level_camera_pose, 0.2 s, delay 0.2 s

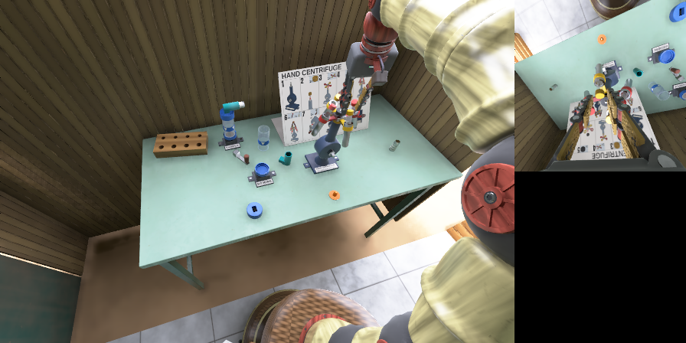R 277 399 529, 11 98 18, -99 11 3, 30. Base. Camera 716, 0 81 58, 100 0 0
R569600382511598518401511503030 B500500500

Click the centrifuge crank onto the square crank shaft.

R554593385514597521402512514030
